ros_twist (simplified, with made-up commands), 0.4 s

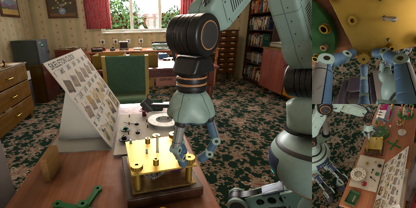R 274 400 93, 0 0 -100, -32 -95 0, 35, tips 0 -25 146, 23 13 146, -22 13 146. Base. Camera 200 816 360, 32 -89 -33, -94 -33 -2

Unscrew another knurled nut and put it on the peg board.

twist: {linear: {x: 0.000, y: 0.000, z: -0.002}, angular: {x: 0.02, y: 0.00, z: 0.02}}
gripper: {position: 0.028}
thumb: {thumb_x: 0.000, thumb_y: 0.010, thumb_z: 0.000}
index: {index_x: -0.008, index_y: -0.005, index_z: 0.000}
middle: {middle_x: 0.008, middle_y: -0.005, middle_z: 0.000}
cmd_vel: {linear: {x: 0.000, y: 0.000}, angular: {z: 0.000}}
